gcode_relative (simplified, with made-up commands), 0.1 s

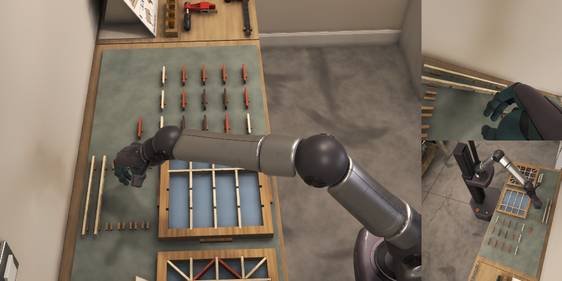R 698 -225 73, 2 -3 -100, 87 -49 3, 12, tips 15 33 124, 24 60 125, 6 61 125, -10 40 66, -21 39 60. Base. Camera 508 640 1254, -1 -64 -77, -100 3 -2

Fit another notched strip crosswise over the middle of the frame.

G91 G1 X12.6 Y4.5 Z-0.5 A0.2 B0.3 C4.3 S12.4
